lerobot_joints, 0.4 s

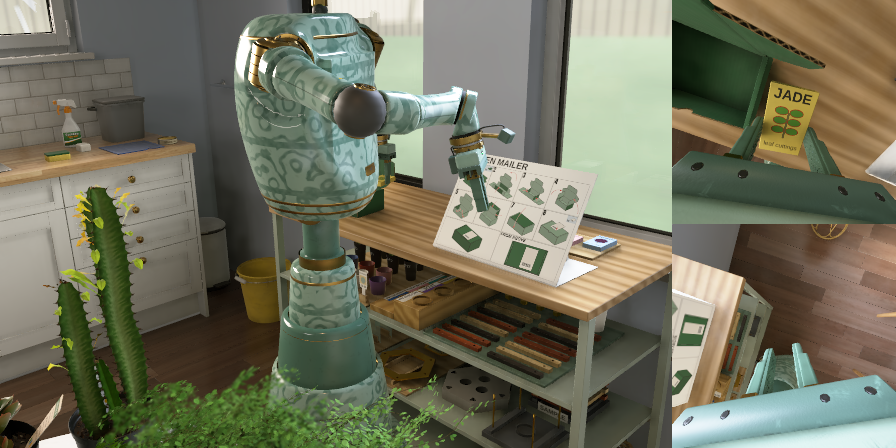R joints 78 38 -90 110 92 -96 98, 451 -138 279, 25 2 -97, 10 -99 0, 25. L joints 68 125 -142 114 65 -23 86, -35 532 136, 2 1 -100, 97 -23 1, 55. Torso joints 494. Base. Camera 726 -1471 677, -40 86 -31, 91 41 -4
{"right_j1.pos": 77.7, "right_j2.pos": 37.6, "right_j3.pos": -90.3, "right_j4.pos": 110.1, "right_j5.pos": 91.8, "right_j6.pos": -96.1, "right_j7.pos": 97.9, "right_grip.pos": 23, "left_j1.pos": 68.1, "left_j2.pos": 124.7, "left_j3.pos": -141.8, "left_j4.pos": 114.1, "left_j5.pos": 65.4, "left_j6.pos": -22.7, "left_j7.pos": 86.1, "left_grip.pos": 50, "t1.pos": 493.5, "forward.pos": 0.0, "left.pos": 0.0, "turn_left.pos": 0.0}

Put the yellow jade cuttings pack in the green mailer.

{"right_j1.pos": 77.6, "right_j2.pos": 37.5, "right_j3.pos": -90.3, "right_j4.pos": 110.0, "right_j5.pos": 91.7, "right_j6.pos": -96.0, "right_j7.pos": 97.8, "right_grip.pos": 23, "left_j1.pos": 58.9, "left_j2.pos": 117.5, "left_j3.pos": -147.1, "left_j4.pos": 105.6, "left_j5.pos": 84.7, "left_j6.pos": -3.1, "left_j7.pos": 56.8, "left_grip.pos": 48, "t1.pos": 493.5, "forward.pos": 0.1, "left.pos": -0.1, "turn_left.pos": 0.0}
